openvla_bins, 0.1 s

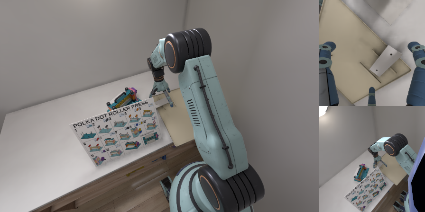R 28 -43 820, 19 75 63, -52 -46 72, 142, tips 0 -93 140, 80 46 140, -81 47 140. Base. Head -26 54. Camera 732, 0 -58 -81

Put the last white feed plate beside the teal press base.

130 130 132 128 129 129 255 128 128 128 128 128 128 128 128 128 128 128 128 128 128
